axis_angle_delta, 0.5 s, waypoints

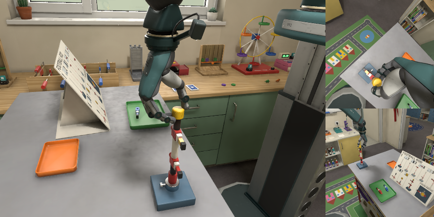R 600 96 1055, -60 9 -80, 79 -12 -60, 24, tips 14 27 124, 24 66 125, 6 66 124. Base. Camera 809 459 1282, -38 -79 -47, -91 42 4

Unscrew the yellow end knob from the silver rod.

position: -0.2 0.4 0.0; rotation: 0.00 0.00 1.00 66.8; gripper: 0.9; thumb: 0.2 1.4 -0.4; index: -0.1 -0.7 -0.2; middle: 0.0 -0.5 -0.2
base: 0.0 0.0 0.0
